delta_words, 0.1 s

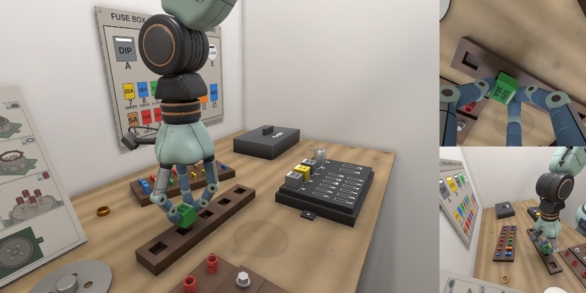R -61 223 357, 0 100 0, 62 0 78, 17, tips 0 -32 146, 6 6 143, -6 6 144. Base. Camera 282, -1 31 95, 100 4 0

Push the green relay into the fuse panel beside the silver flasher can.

R right 20 up 19 away 15 ccw 6 close 15t500518494i494488494m508486492
